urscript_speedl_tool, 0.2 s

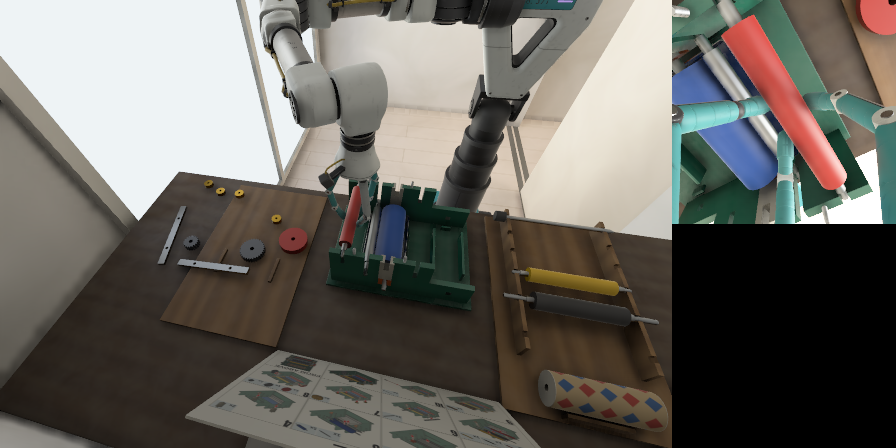R 25 526 449, 0 100 2, -29 -2 96, 31, tips 0 -20 198, 21 13 203, -18 12 199. Base. Camera 644, -3 77 63, 100 4 0

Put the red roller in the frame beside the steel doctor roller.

speedl(in_tool([0.000, 0.000, 0.046, 0.00, 0.00, 0.00]), a=5)
rq_move(232)
set_thumb([0.000, 0.000, 0.000])
set_index([0.000, 0.000, 0.000])
set_middle([0.000, 0.000, 0.000])
set_base([0.000, 0.000, 0.00])
